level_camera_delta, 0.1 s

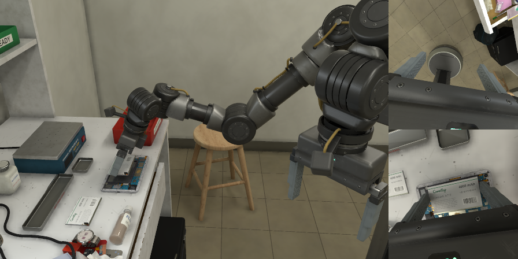R -231 614 914, -43 91 0, 7 3 100, 107. L 202 382 430, 0 100 0, -65 0 76, 110. Camera 656, 0 49 87, 100 1 0

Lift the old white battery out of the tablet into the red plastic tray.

R504477538500501500496 L500500500
